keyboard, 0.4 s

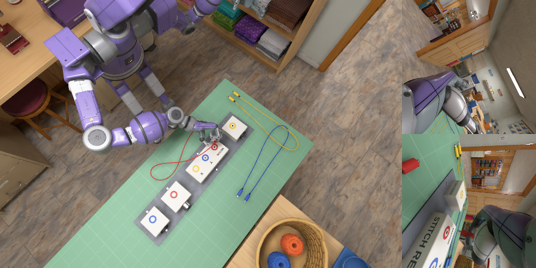R 55 960 275, 43 54 -73, 87 -5 48, 2, tips 18 34 106, 19 58 108, 6 44 64, -10 43 56. L 186 723 769, -2 -15 -99, -99 -12 4, 96, tips 15 12 123, 21 -106 124, 4 -106 125, -13 -107 122. Base. Camera 1066, -1 95 32, 100 1 0

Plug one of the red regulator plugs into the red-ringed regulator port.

R> d2 f11 s1 k4 q2 x2
